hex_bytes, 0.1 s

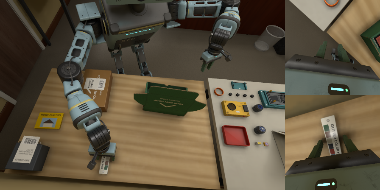R -140 786 72, -1 96 -27, -100 1 7, 65. L 415 678 557, 6 99 -12, -90 0 -44, 36. Base. Camera 805, 5 88 47, 100 -5 0

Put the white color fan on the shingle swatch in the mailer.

80180180880080080067B800800800800800800AC6800800800
